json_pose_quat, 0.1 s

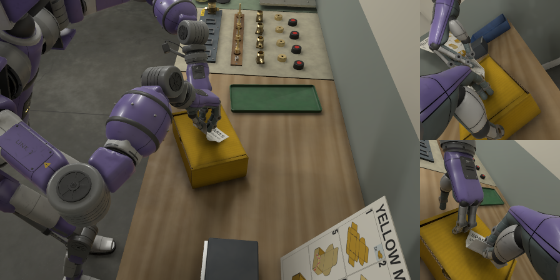R 520 -17 141, 5 1 -100, 74 67 4, 0, tips 15 39 124, 23 49 125, 4 51 125, -13 47 122. L 490 91 89, 3 -9 -100, -26 96 -9, 59, tips 15 -10 124, 24 -84 125, 6 -82 125, -10 -40 66. Base. Camera 589 -738 813, -5 70 -71, 100 8 1
{"right": {"position": [0.520, -0.017, 0.141], "rotation": [0.021, 0.407, 0.913, 0.014], "gripper": 0.000, "thumb": [0.015, 0.039, 0.124], "index": [0.023, 0.049, 0.125], "middle": [0.004, 0.051, 0.125], "ring": [-0.013, 0.047, 0.122]}, "left": {"position": [0.490, 0.091, 0.089], "rotation": [0.010, -0.130, 0.990, -0.046], "gripper": 0.059, "thumb": [0.015, -0.010, 0.124], "index": [0.024, -0.084, 0.125], "middle": [0.006, -0.082, 0.125], "ring": [-0.010, -0.040, 0.066]}, "base": [0.000, 0.000, 0.000]}

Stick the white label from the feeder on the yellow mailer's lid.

{"right": {"position": [0.526, -0.012, 0.143], "rotation": [0.005, 0.406, 0.913, -0.026], "thumb": [0.018, 0.057, 0.117], "index": [0.020, 0.039, 0.121], "middle": [0.004, 0.044, 0.122]}, "left": {"position": [0.490, 0.093, 0.079], "rotation": [0.002, -0.131, 0.991, -0.034], "gripper": 0.063, "thumb": [0.015, -0.009, 0.124], "index": [0.024, -0.085, 0.125], "middle": [0.005, -0.090, 0.128], "ring": [-0.010, -0.041, 0.066]}}
